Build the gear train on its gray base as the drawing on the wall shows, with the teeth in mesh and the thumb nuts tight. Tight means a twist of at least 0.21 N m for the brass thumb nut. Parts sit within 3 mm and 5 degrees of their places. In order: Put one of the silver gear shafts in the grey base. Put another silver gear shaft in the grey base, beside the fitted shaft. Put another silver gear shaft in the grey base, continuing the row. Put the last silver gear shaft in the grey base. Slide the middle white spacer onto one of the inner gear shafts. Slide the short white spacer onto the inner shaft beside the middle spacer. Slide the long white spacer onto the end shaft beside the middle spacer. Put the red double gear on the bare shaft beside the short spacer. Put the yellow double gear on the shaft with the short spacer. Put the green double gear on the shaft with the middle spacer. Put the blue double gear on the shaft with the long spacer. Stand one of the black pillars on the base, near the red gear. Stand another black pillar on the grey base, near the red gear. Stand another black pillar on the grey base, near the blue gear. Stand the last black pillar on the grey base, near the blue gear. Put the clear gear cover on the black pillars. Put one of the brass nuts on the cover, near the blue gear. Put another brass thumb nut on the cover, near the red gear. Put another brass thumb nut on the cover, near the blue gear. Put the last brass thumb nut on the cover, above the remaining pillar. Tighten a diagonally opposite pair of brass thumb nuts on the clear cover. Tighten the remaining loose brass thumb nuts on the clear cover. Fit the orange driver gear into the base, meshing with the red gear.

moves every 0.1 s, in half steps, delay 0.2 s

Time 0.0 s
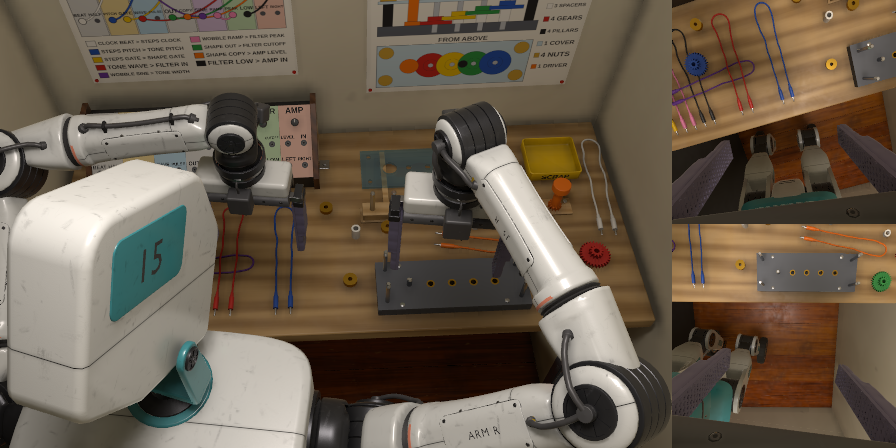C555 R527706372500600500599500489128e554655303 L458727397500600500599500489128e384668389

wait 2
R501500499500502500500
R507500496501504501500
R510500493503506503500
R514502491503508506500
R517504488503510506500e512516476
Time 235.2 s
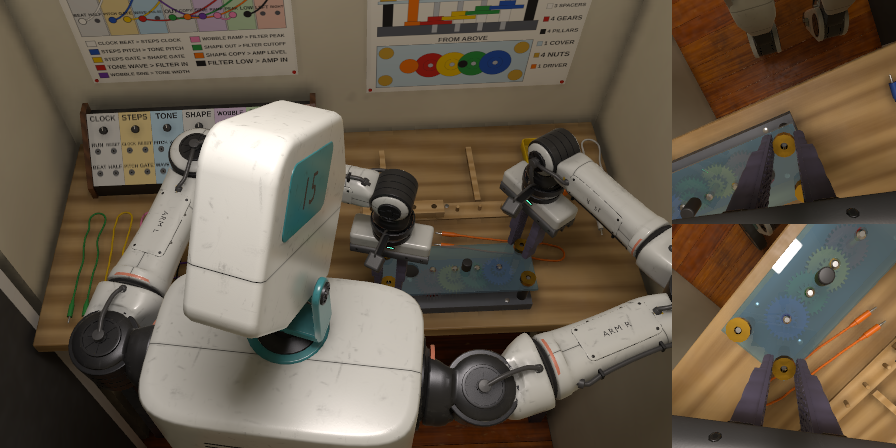C555 R573772421500600500462500592027e607700354 L511772402500600500409500542025e438704418

R500500500500600500500 L500500503500600500500
R500500500500562500500 L500500503500562500500
hold
hold
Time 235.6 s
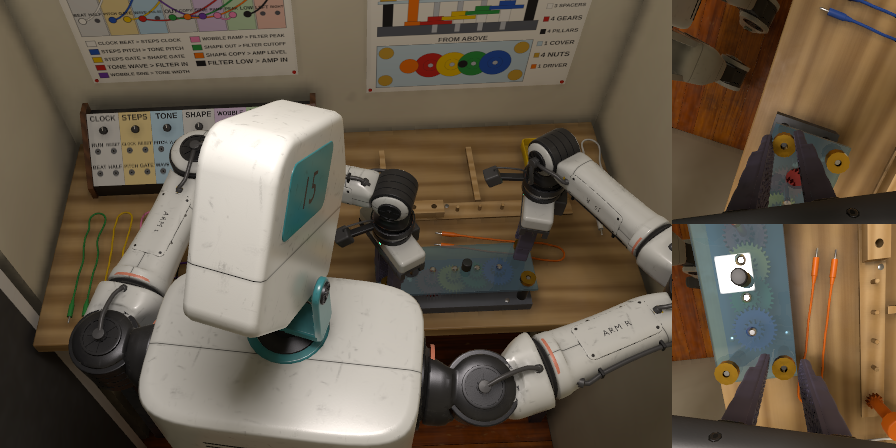C555 R573772421500600500536500593037e607700354 L511772402499600500464500593025e438704418

hold
R500500500500500500500
hold
hold
R500500500500454500500 L500500500500454500500
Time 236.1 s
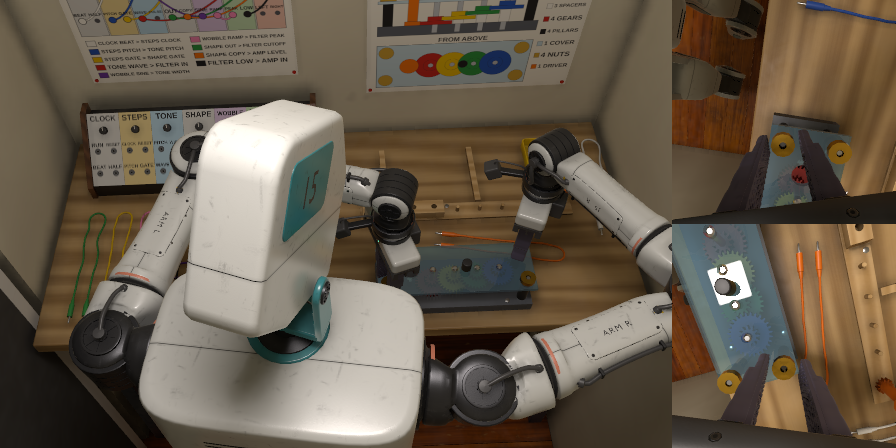C555 R573772421500600500539500592037e607700354 L511772402499600500467500594036e438704418

R500500500500408500500e499496501 L500500500500408500500
R500500500500394500500 L500500500500394500500e497492500
R500500500500392500500 L500500500501392499500
R500500500500392500500 L500500500500392500500
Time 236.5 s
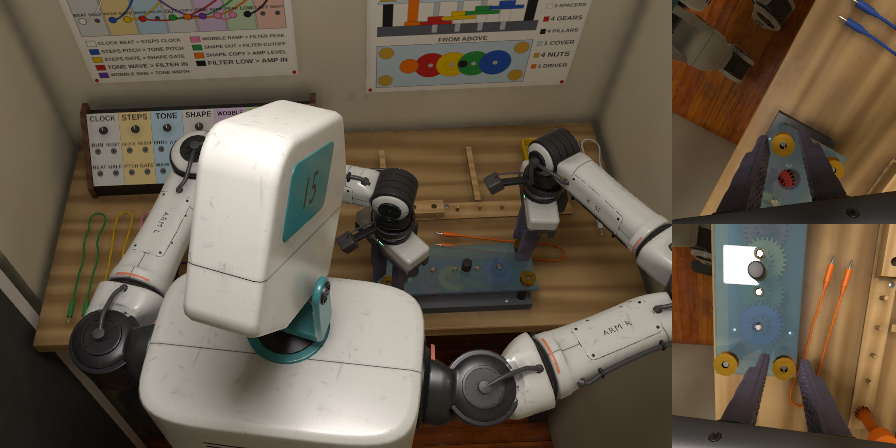C555 R573772421500600500485500599037e607700354 L511772402500600500422500563036e438704418

R500500500500392500500 L500500500500394500500e501490499
R501500501500392500500 L500500500500394500500
R500500500500392500500 L500500500500392500500
R500500500500392500500e500498500 L500500500500392500500e501488499
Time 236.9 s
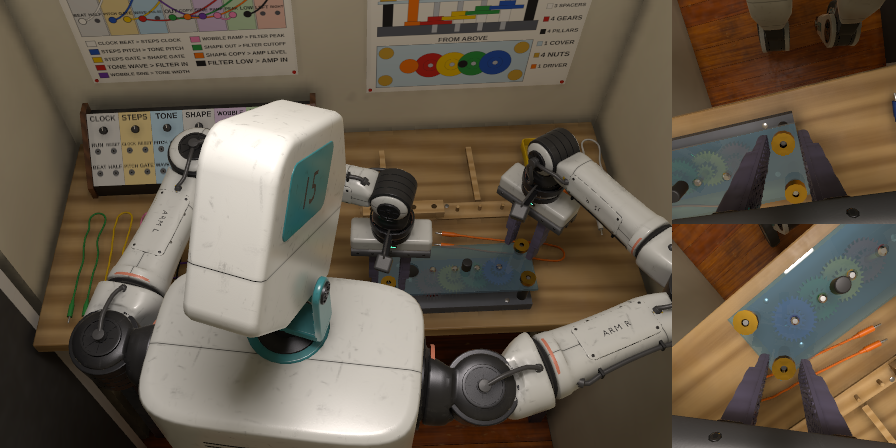C555 R573772421500600500416500555037e607701354 L511772402500600500401500485036e437702418

R500500500500394500500 L500500500500392500500
R500500500500394500500 L500500500500392500500
R500502500500392500500 L500500500499392501500e499490499
R500500500500392500500 L500500500499392501500
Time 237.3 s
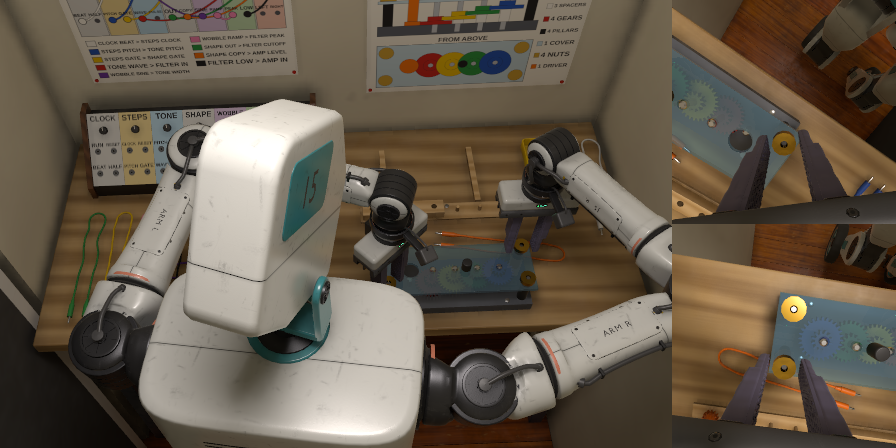C555 R573772421500600500403500476037e607701354 L511772402500600500445501416036e437700418

R500498500500392500500e499496501 L500500500500394500500
R500500500500392500500 L500500500500394500500
R500500500500392500500 L500500500500392500500e500484497
R500500500500394500500 L500500500500392500500
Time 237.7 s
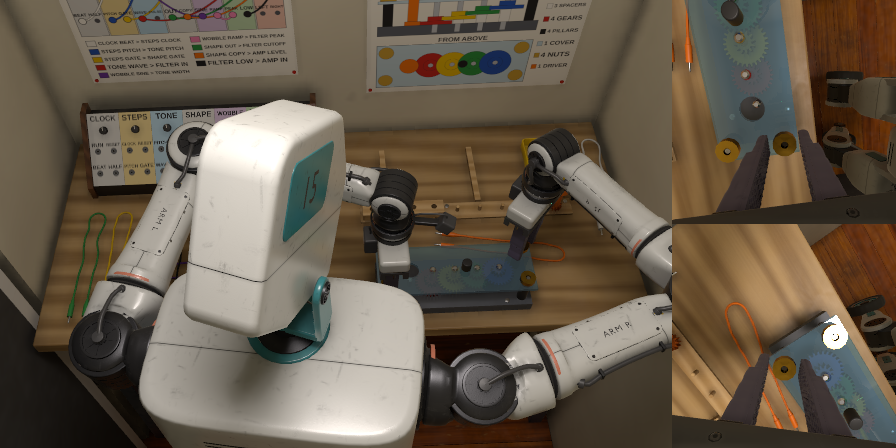C555 R573772421500600500453501412037e607701354 L511772402500600500524500403036e437698417

R500500500500394500500 L500498500500392500500
R500500500500392500500 L500500500500392500500e501482496
R500500500500392500500 L500500500500394500500
R500500500499392499500e500496500 L500500500500394500500
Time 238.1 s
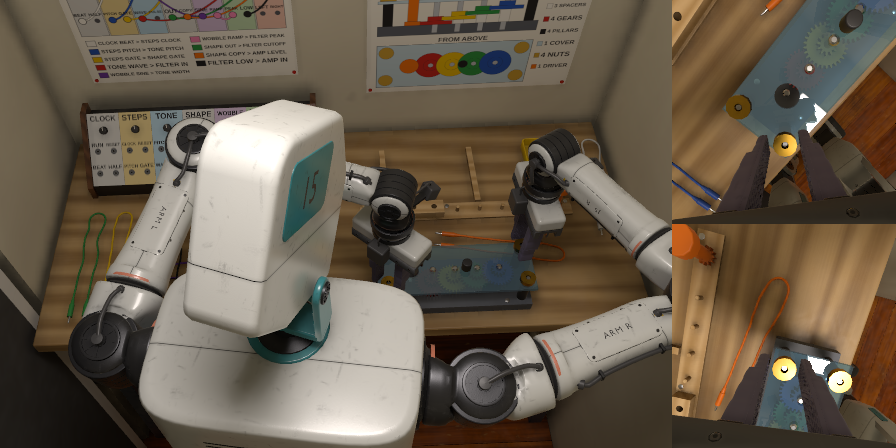C555 R573772421500600501534501406037e608703354 L511772402500600500588500453036e438694416

R500500500499392499463 L501500499499392499464
R500500500500392500500 L500500500499392499500
R500500500500408500500 L500500500500408500500e503482494
R500500500500486500500 L500500500500484500500
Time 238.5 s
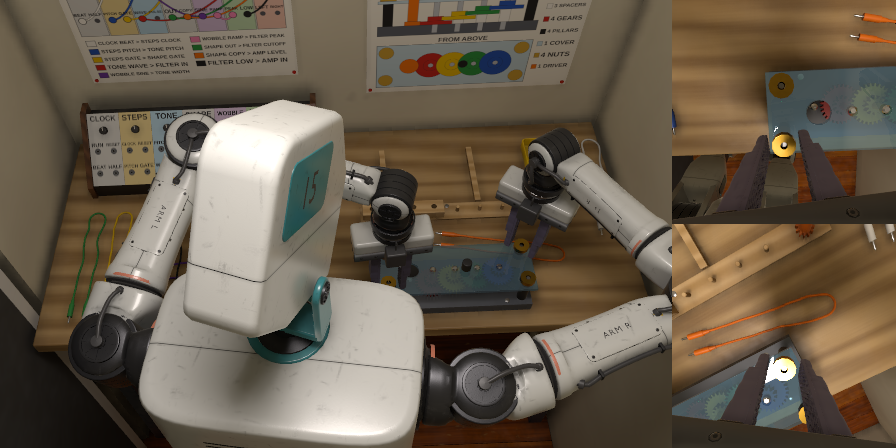C555 R573772421500600500592500462037e607703354 L511772402500600500594500534025e438692416

R500500500500566500500e499494501 L500500500500566500500
R500500500500602500500 L500500500500602500500
R500500500500608500500 L500500500500608500500
R500500500500608500500 L499500499500608500500e500512503
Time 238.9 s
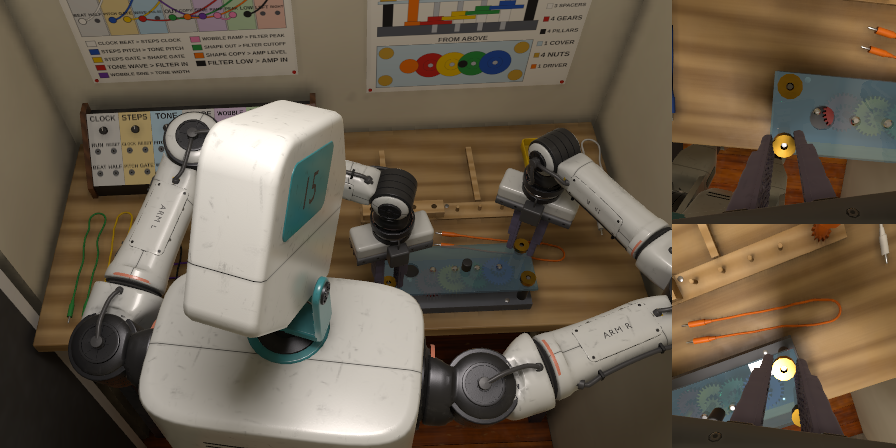C555 R573772421500600500578500437027e607702354 L511772402500600500600500506025e438693416

R500500500500608500500 L499500499500608500500
R500500500500608500500e499494501 L499500499500608500500
R500500500500608500500 L499500499500608500500
R500500500500608500500 L497500500500608500500e497510503
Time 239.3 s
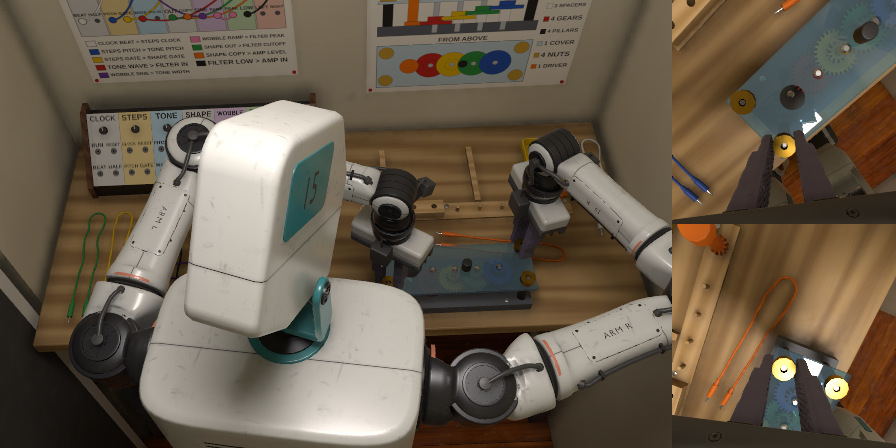C555 R573772421500600500506500400027e607702354 L511772402500600500572500430025e438696417

R499500501500606500500 L497500500500608500500
R499500501500606500500 L497500500500608500500
R499500501500608500500 L496500502500606500500e494510503
R499500501500608500500 L496500502500606500500
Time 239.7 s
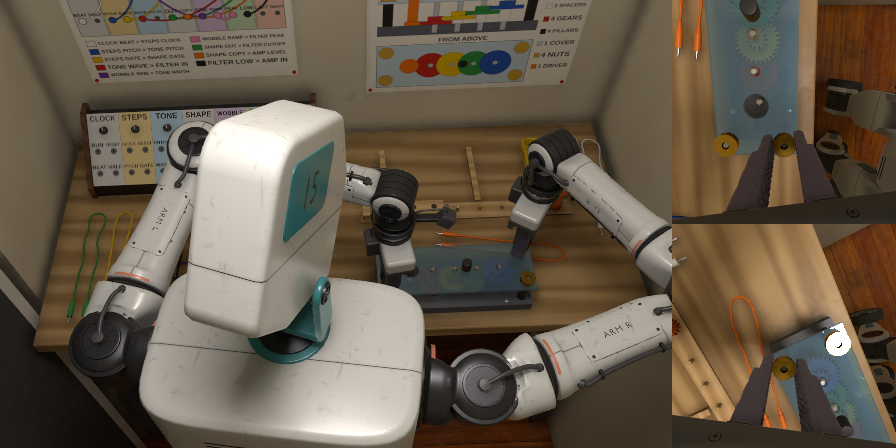C555 R573772421500600500430500428027e607702354 L511772402500600500496500400025e438699417

R500500503500608500500e499492501 L496500502500608500500
R500500503500608500500 L497500503500608500500
R500500503500608500500 L497500503500608500500e499508501
R501500501500608500500 L497500503500608500500
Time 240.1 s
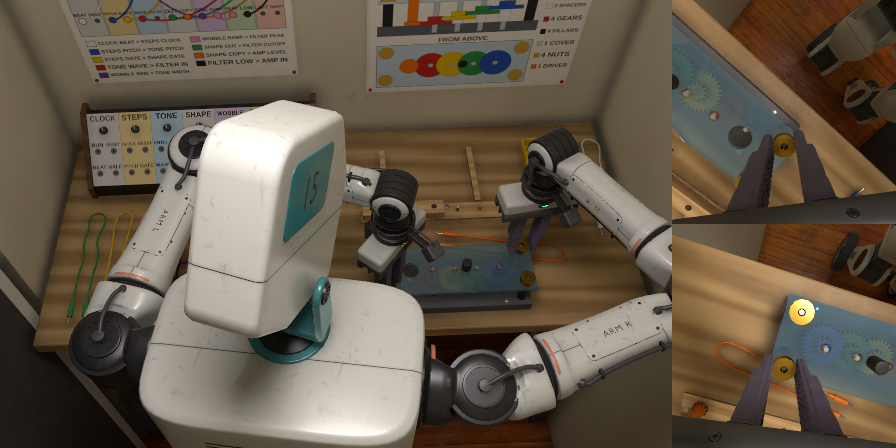C555 R573772421500600499400500503027e607701354 L511772402500600500424500435025e438701418

R501500501501608499500 L497500503500606500500
R501500501501608499500 L499500504500606500500e500502500
R501500501500608500500e500492497 L499500504501608499500
R501500501500608500500 L499500504501608499500
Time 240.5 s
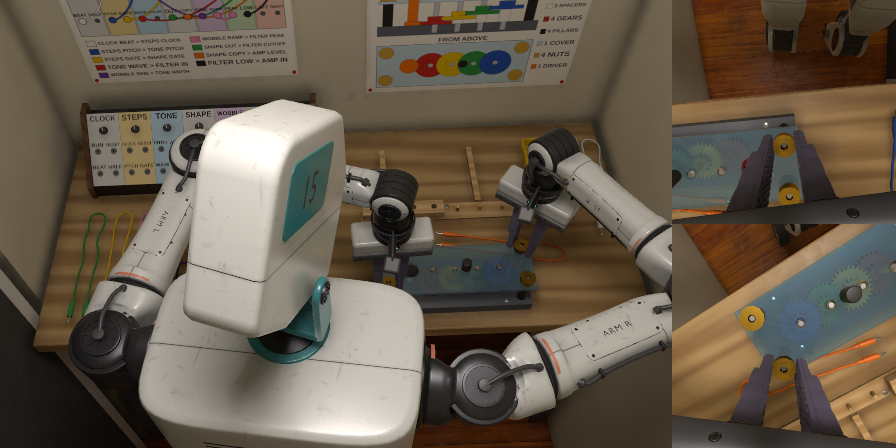C555 R573772421500600500435500576027e607701354 L511772402500600500401500512025e438703418

R501500501500608500510 L499500504500608500511
R501500501500608500500 L500500503500606500500
R501500501500600500500 L500500503501598499500e496504502
R500502500500560500500 L501500501499562499500
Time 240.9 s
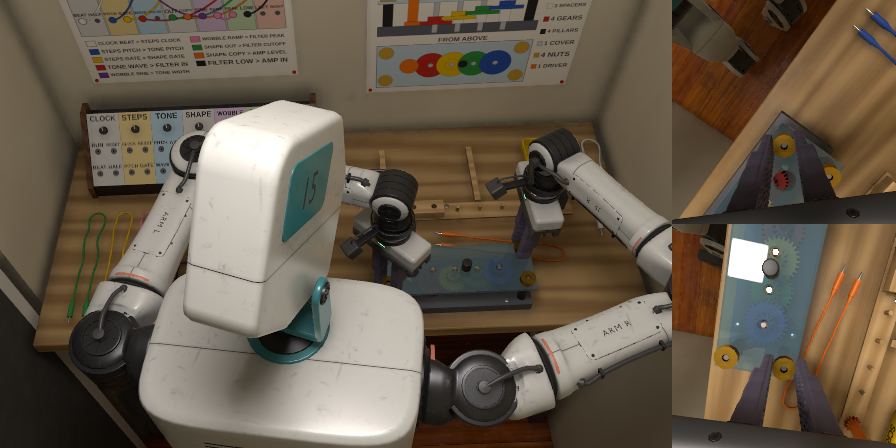C555 R573772421500600500513500599037e607700354 L511772402499600500442500582031e438705418

R499502499499520499500 L500500500500522500500
hold
R500500500500500500500 L500500500
hold
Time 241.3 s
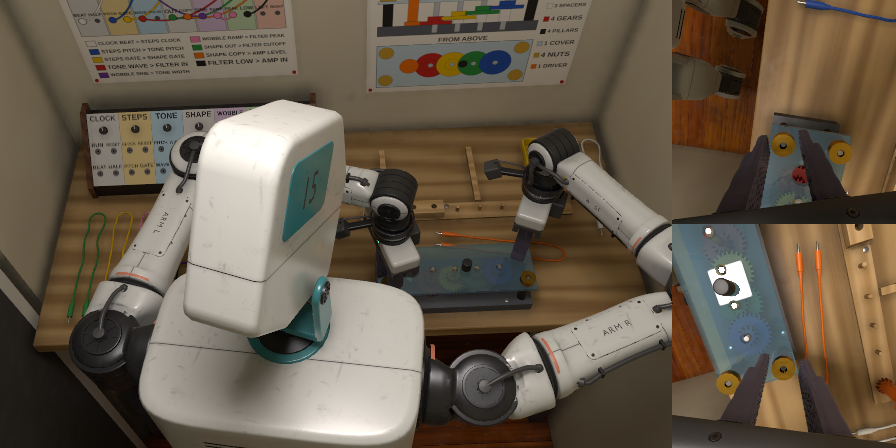C555 R573772421500600500539500592037e607700354 L511772402500600500467500595036e437705418

hold
R500500500500454500500 L500500500500454500500
R500500500500406500500e500498500 L500500500500406500500e501492499
R500500500500392500500 L500500500500392500500
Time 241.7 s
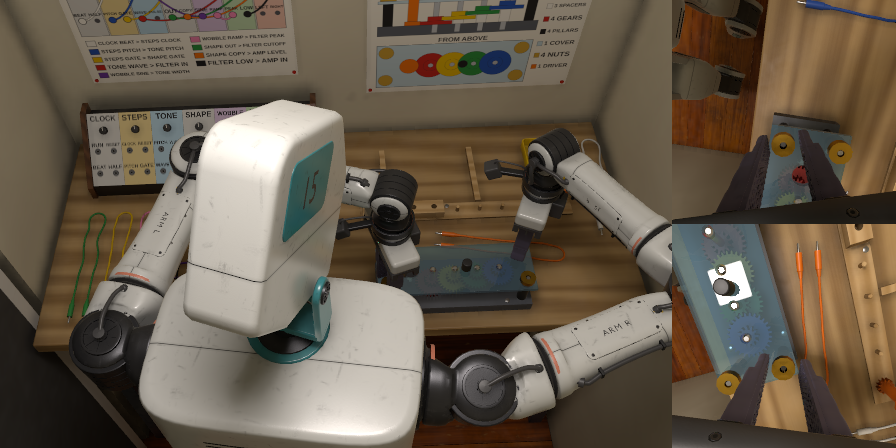C555 R573772421500600500526500597037e607701354 L511772402500600500454500589036e437705418

R500500500500394500500 L500500500500394500500
R500500500500394500500 L500500500500394500500e497494500
R500500500500392500500 L500500500500392500500
R500498500500392500500e501498499 L500500500500392500500e499488499
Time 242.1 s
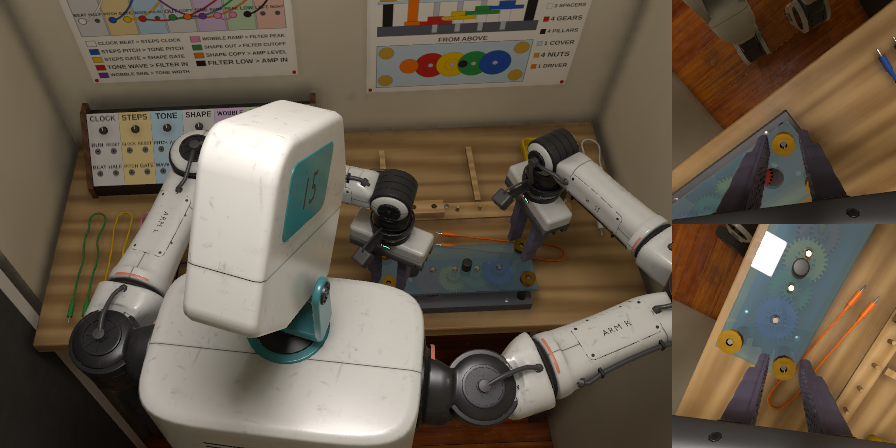C555 R573772421500600500446500584037e607701354 L511772402500600500403500526036e437703418

R500500500500392500500 L500500500500392500500
R500500500500392500500 L500500500500392500500
R500500500500392500500 L500500500500392500500e499488499
R500500500500392500500e501496496 L500500500500392500500
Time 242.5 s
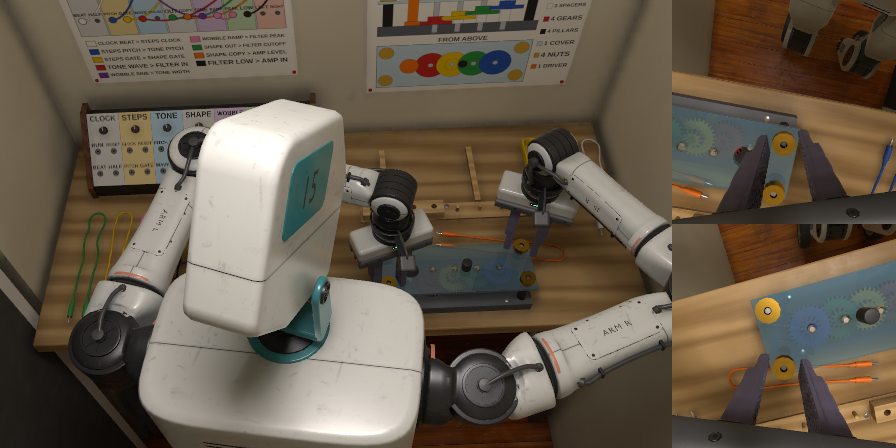C555 R573772421501600500401501517037e607701354 L511772402500600500416500446036e437702418

R500500500500394500500 L500500500500394500500
R500500500500394500500 L500500500499394501500
R500500500500392500500 L500500500499392501500
R500500500499392501500 L500500500500392500500e496486499
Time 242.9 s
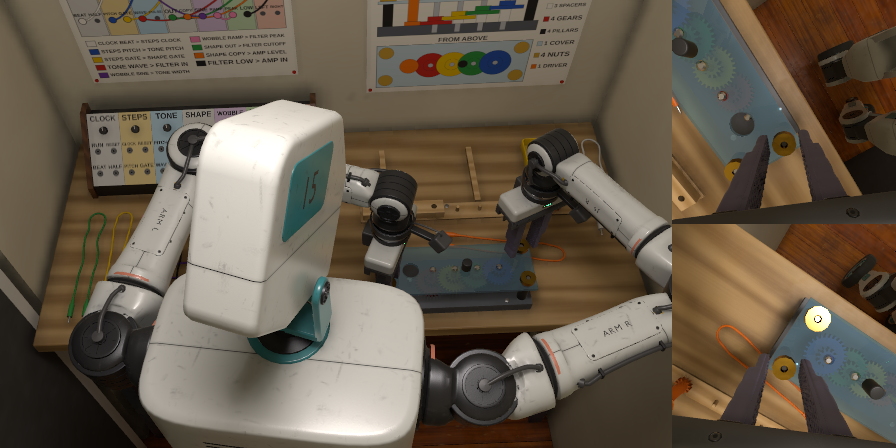C555 R573772421501600500421501439037e607701354 L511772402500600500483500401036e438699417

R500500500499392501500 L500500500500392500500
R500500500500392500500e500500500 L500500500500392500500
R500500500500392500500 L500500500500394500500
R500500500500394500500 L500500500500394500500e500486497
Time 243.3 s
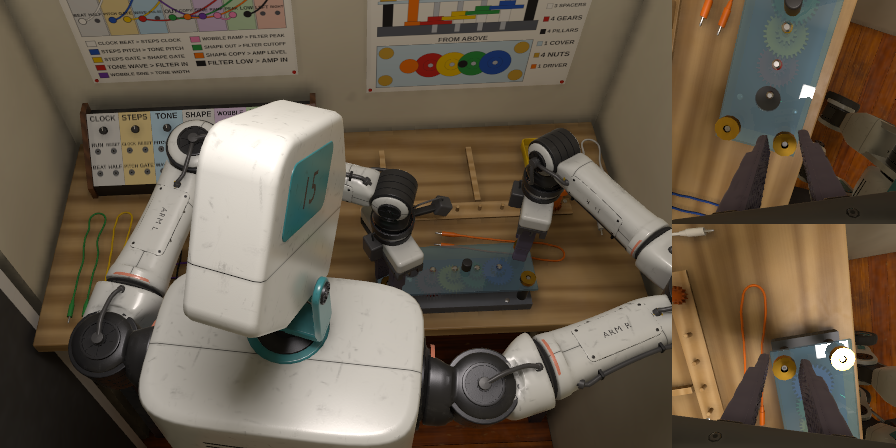C555 R573772421500600500493500400037e607702354 L511772402500600500562500422036e438697417

R500500500500394500500 L500500500500392500500
R500500500500392500500e500496500 L500498500500392500500e501482496
R500500500500392500463 L500498500500392500464
R500500500500392500500 L500500500499392499500
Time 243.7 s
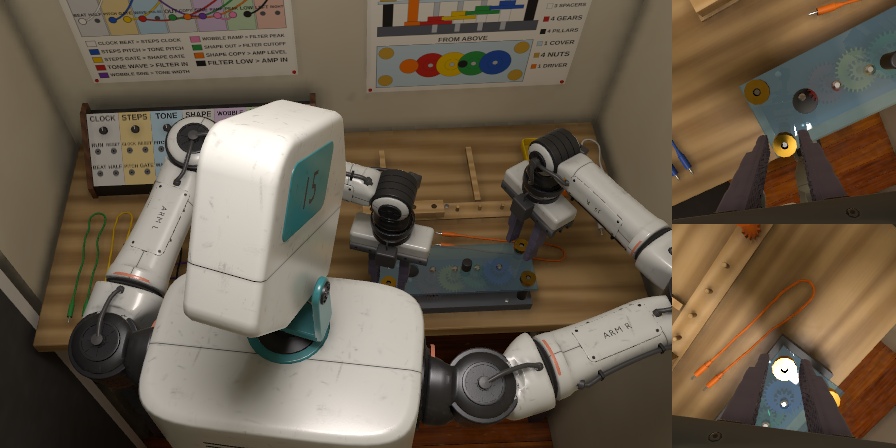C555 R573772421500600500569500427037e607702354 L511772402500600500600500493036e438693416

R500502500500408500500 L500502500500408500500e498484496
R500500500500486500500 L500500500500486500500
R500500500500566500500 L500500500500566500500
R500500500500600500500e499494501 L500500500500602500500
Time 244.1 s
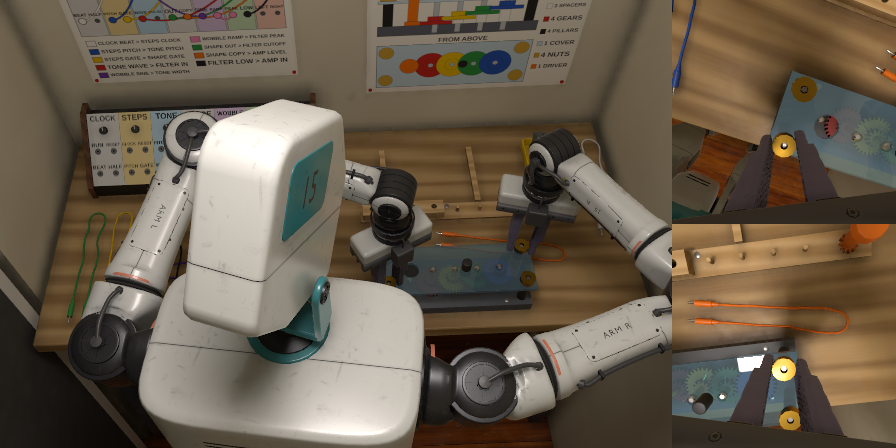C555 R573772421499600500596501471027e607703354 L511772402500600500590500543027e438691415

R500500500500608500500 L500500500500608500500
R500500500500608500500 L500500500500608500500e497512503
R500500500500608500500 L499500499500608500500
R500500500500608500500e499494501 L499500499500608500500
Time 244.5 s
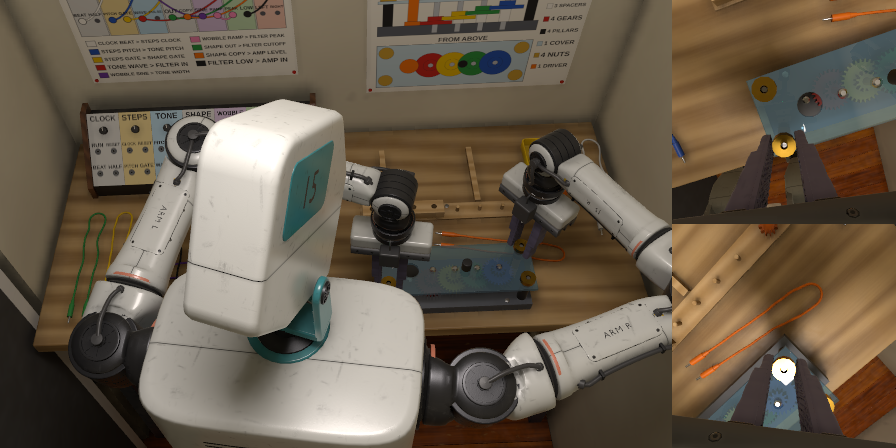C555 R573772421500600500546500411026e607702354 L511772402500600500594500465026e438695416

R500500500500608500500 L497500500500608500500
R500500500500608500500 L497500500500608500500e497510503
R499500501500608500500 L497500500500608500500
R499500501500608500500 L497500500500606500500
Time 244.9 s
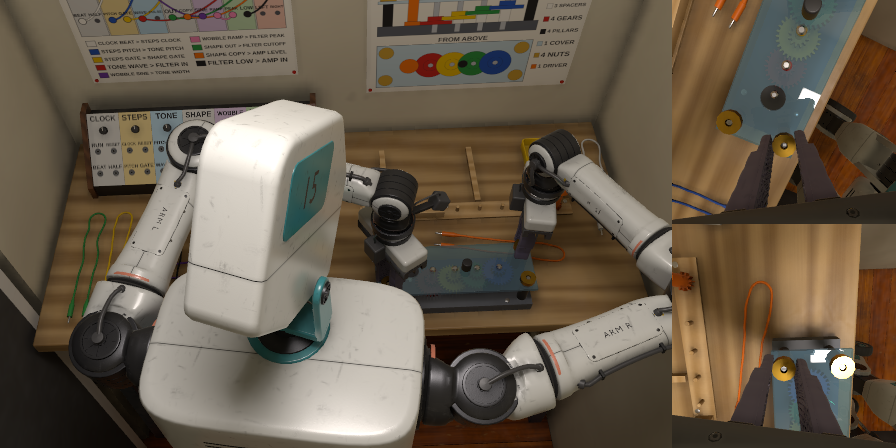C555 R573772421500600500465500406026e607702354 L511772402500600500537500407026e438698417

R499500501500608500500 L497500500500606500500e499508501
R499500501500608500500e499494501 L496500502500608500500
R500500503500608500500 L497500503500608500500
R500500503500606500500 L497500503501608501500
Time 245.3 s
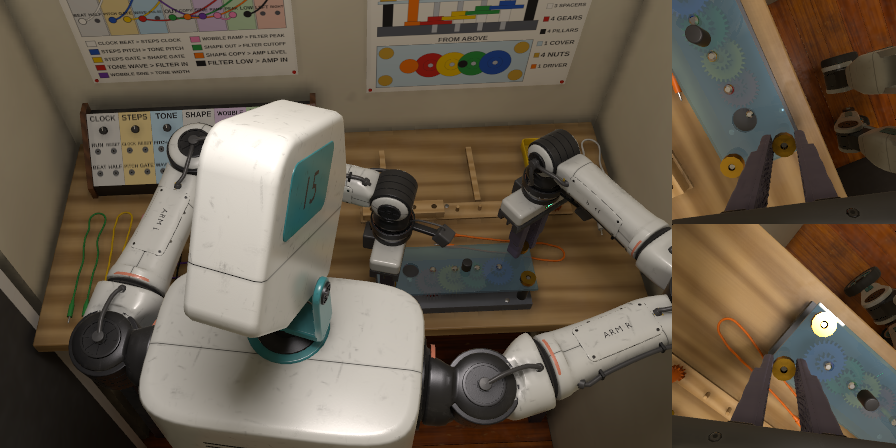C555 R573772421500600500407500463026e607701354 L511772402500600500457500410026e437700418

R500500500500606500500 L497500503501608501500
R500500500500608500500e499494499 L497500503500606500500e499504501
R500500500500608500500 L497500503500606500500
R500500500500608500500 L499500504501608499500
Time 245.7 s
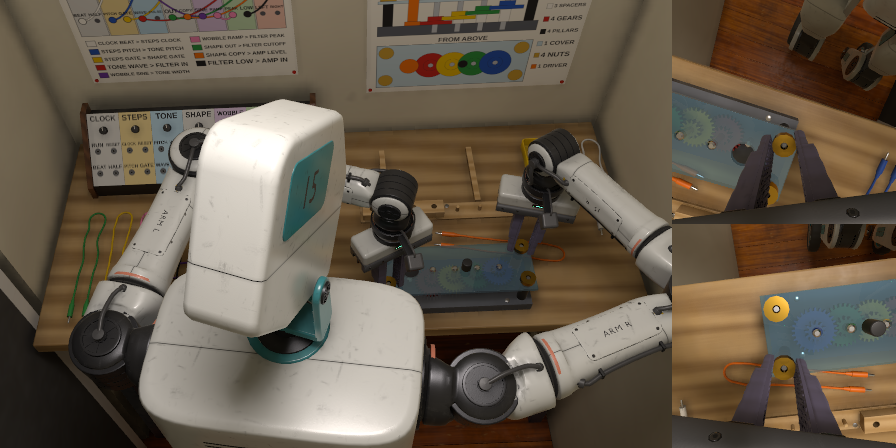C555 R573772421500600500410500543025e607701354 L511772402500600499404500471026e437702418

R500500500500608500500 L499500504501608499500
R500500500500608500500 L499500504501608499500e503502500
R500500500500608500511 L500500503501608499510
R500500500500608500500e497490503 L500500503501606499500
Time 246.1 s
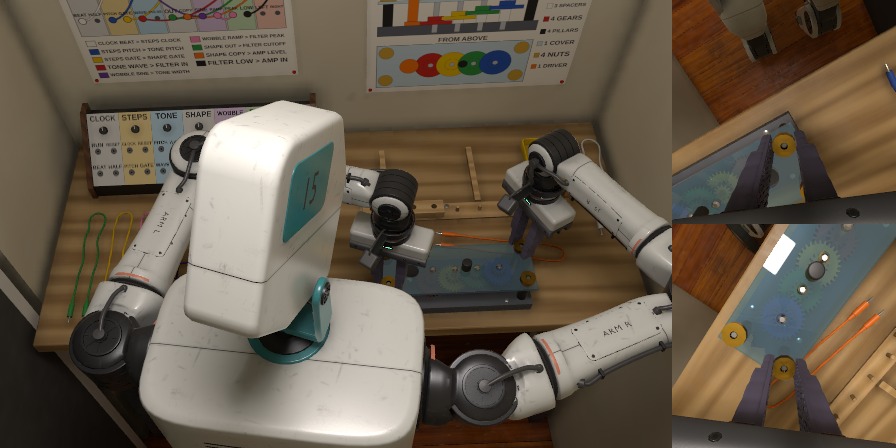C555 R573772421500600500472500596025e607701354 L511772402500600499415500552026e438704418

R499500501500600500500 L500500503501598499500
R499500501500560500500 L500500500500562500500
R500500500500520500500
hold
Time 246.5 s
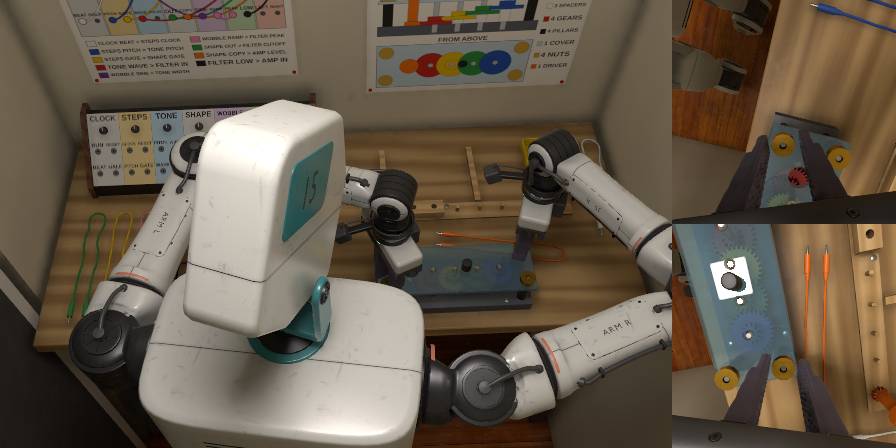C555 R573772421500600500538500593036e607700354 L511772402500600500466500594036e437705418

hold
hold
hold
R500500500500454500500 L500500500500454500500e497492500
R500500500500408500500 L500500500500408500500
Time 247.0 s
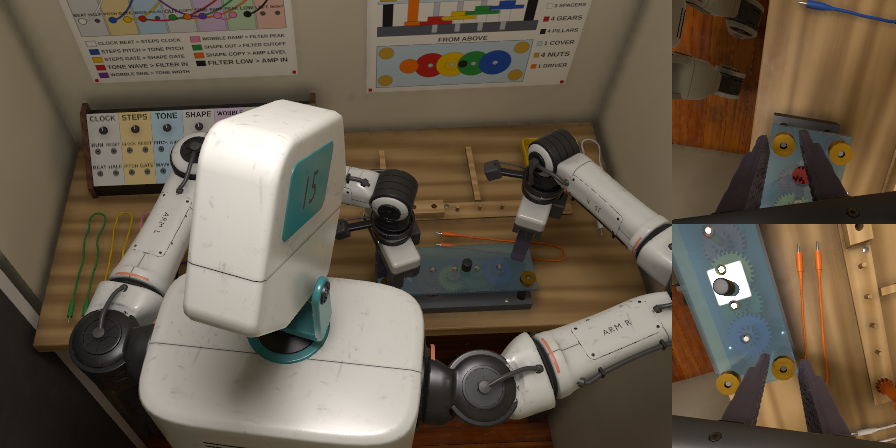C555 R573772421500600500539500592036e607700354 L511772402500600500467500594036e438705418

R500500500500394500500 L500500500500394500500
R500500500500392500500 L501502501500394500500e497494500
R501500499500392500500 L501502501500392500500
R500500500500392500500 L499500501500392500500
